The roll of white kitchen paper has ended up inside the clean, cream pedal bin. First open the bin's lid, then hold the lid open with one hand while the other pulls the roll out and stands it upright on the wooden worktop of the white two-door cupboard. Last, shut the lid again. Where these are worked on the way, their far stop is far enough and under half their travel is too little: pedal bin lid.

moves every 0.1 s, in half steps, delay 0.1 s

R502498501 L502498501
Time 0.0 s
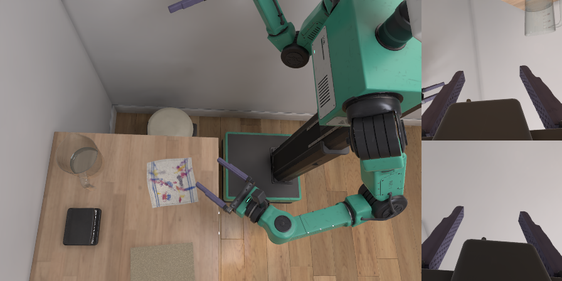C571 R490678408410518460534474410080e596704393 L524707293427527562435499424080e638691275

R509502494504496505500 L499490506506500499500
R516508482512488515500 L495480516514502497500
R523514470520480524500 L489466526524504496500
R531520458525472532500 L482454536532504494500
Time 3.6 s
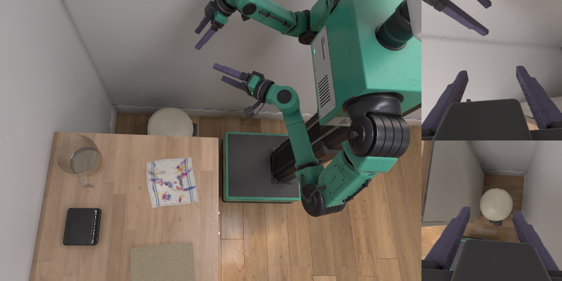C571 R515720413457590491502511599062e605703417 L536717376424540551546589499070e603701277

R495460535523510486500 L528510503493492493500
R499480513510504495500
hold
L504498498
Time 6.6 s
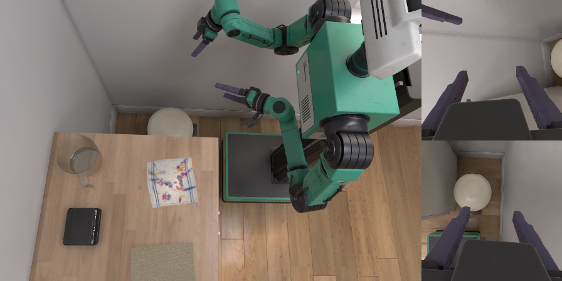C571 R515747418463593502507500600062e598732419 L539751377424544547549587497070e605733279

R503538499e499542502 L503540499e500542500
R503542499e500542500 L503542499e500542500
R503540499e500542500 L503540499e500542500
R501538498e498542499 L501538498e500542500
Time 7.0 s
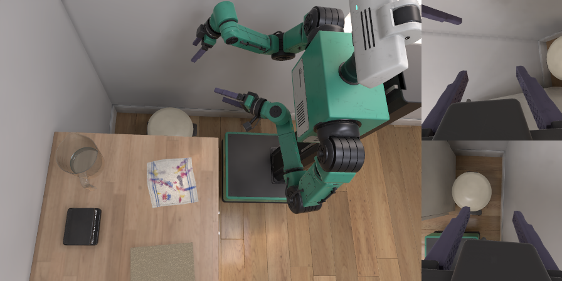C571 R515756418463593502507500600062e598741419 L540760377424544547549587497070e605742279

R501540498e500542500 L501540498e500542500
R501540498e500542500 L501540498e500542500
R503542499e500542500 L503542499e500542500
R503538499e499542502 L503540499e497542501
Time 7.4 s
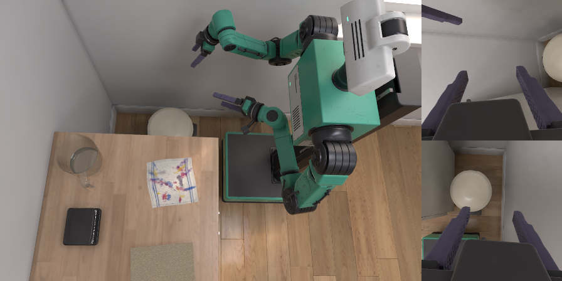C571 R515765418463593502507500600062e598750419 L539769377424544547549587497070e605751279

R503540499e499542502 L503540499e498542499
R501540498e498542499 L501540498e500542500
R501540498e498542499 L501542498e500542500
R501538498e498542499 L501540498e500542500
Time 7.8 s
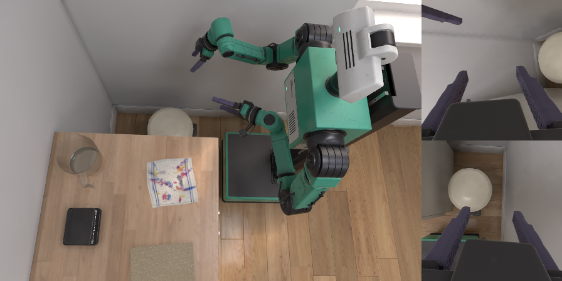C571 R515773418463593502507500600062e598757419 L539777377424544547549587497070e605758279

R503540499e500542500 L502540501e500542500
R503542499e500542500 L502542501e500542500
R502540501e500542500 L503540499e500542500
R500540500e499542502 L501540498e500542500
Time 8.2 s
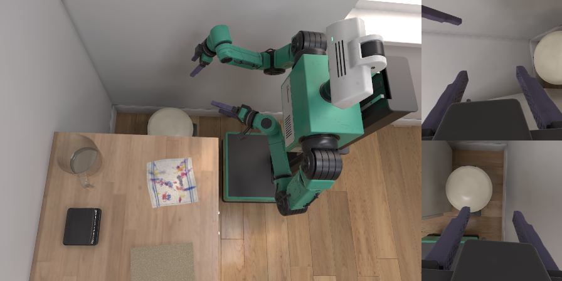C571 R515782418463593502507500600062e598766419 L540786377424544547549587497070e605767279

R501540498e499542502 L501540498e500542500
R501540498e500542500 L501540498e500542500
R503536499e498542499 L503536499e500542500
R503530499e493540500 L503530499e499542502
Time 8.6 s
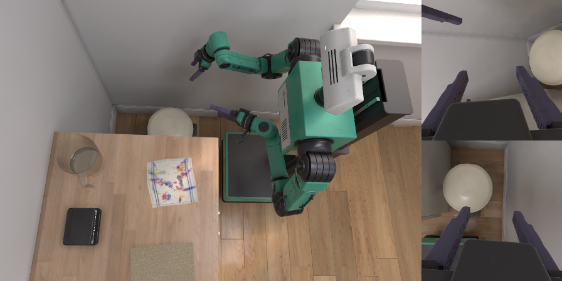C571 R515792418463593502507500600062e598778419 L540796377424544547549587497070e605778279

R501522498e493534500 L501522498e499536502
R501514498e496520500 L500514500e499522502
L500506500
hold
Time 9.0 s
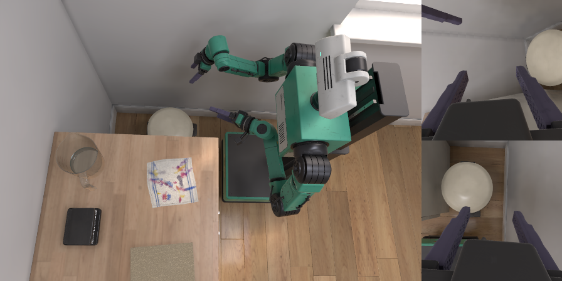C571 R515796417463593502507500600062e597782419 L539799377424544547549587497070e605783280

hold
hold
R502502501 L503502499
R502506501e500506500 L503506499e500506500
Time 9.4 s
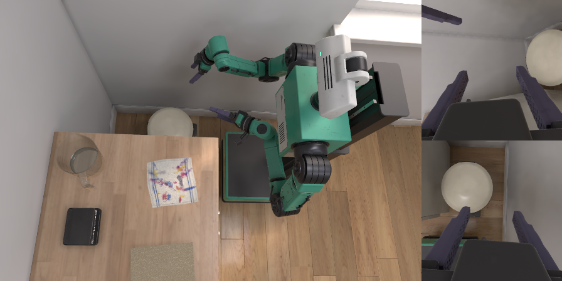C571 R515796418463593502507500600062e597782419 L539799377424544547549587497070e605783280

R501512498e500514500 L503512499e500514500
R501518498e497522501 L501518498e500522500
R501526498e499528502 L501526498e500528500
R503534499e500536500 L501534498e500536500
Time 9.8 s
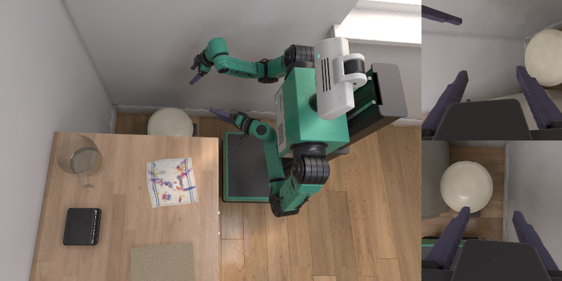C571 R515800418463593502507500600062e597787419 L540804377424544547549587497070e605787280

R503540499e500542500 L500540500e500540500
R502546501e503544499 L500548500e500542500
R500552500e507544500 L503554499e500542500
R501548498e503542499 L503548499e500542500
